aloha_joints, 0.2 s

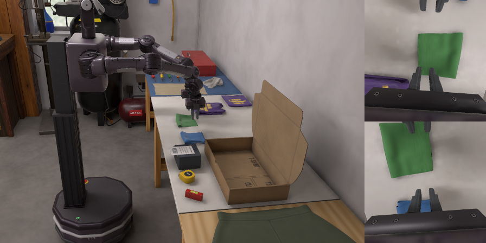R joints 96 7 -124 51 -59 26 49, 642 -88 82, 6 11 -99, 100 3 6, 17. L joints 94 1 -122 46 -60 26 53, 639 43 83, 6 -11 -99, -100 -1 -6, 17. Torso joints 737. Base. Camera 273 -1819 902, 15 89 -43, 99 -15 4
[1.645, 0.017, -2.136, 0.811, -1.054, 0.455, 0.928, 0.15, 1.669, 0.128, -2.157, 0.897, -1.025, 0.451, 0.858, 0.15, 0.737, 0.000, 0.000, 0.000]

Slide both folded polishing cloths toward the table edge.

[1.642, 0.008, -2.120, 0.866, -1.080, 0.408, 0.974, 0.13, 1.686, 0.238, -2.151, 1.028, -1.037, 0.392, 0.848, 0.13, 0.737, 0.000, 0.000, 0.000]
